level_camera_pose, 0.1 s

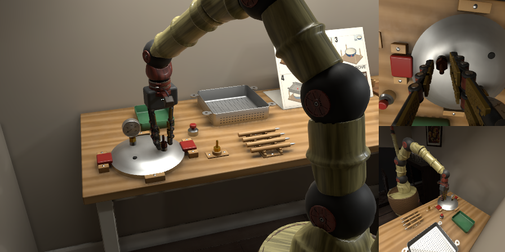R -93 590 1004, 0 100 0, -92 0 -40, 29. Base. Camera 664, -1 48 88, 100 2 0
R477647501500600500408500460029 B500500500

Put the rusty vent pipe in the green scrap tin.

R477647501500600500400500505029
